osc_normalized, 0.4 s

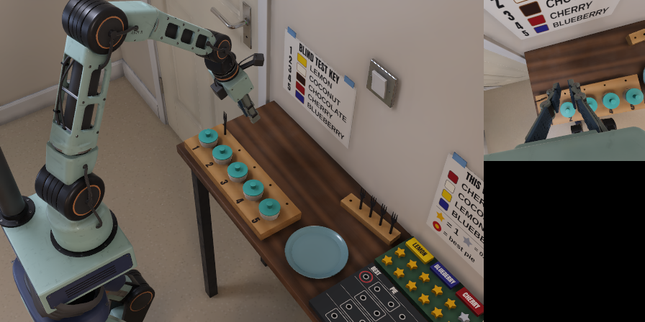R 548 99 993, 36 0 -93, 1 -100 1, 20. Base. Camera -136 -929 2164, 36 57 -74, 83 -56 -2

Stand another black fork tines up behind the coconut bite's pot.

[0.200, -0.565, -0.043, -0.002, 0.005, 0.041, 0.70, 0.000, 0.000, 0.000]
